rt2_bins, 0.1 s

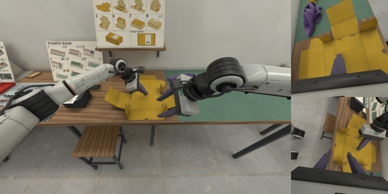R 440 -68 126, 36 42 -83, 92 0 39, 66. L 628 -2 48, 25 -47 -85, -96 -2 -27, 0. Base. Head 0 43. Camera 153 0 456, 73 0 -68, 0 -100 0

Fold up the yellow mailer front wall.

0 128 128 128 128 128 128 124 127 127 121 128 128 128 255 128 128 128 128 128
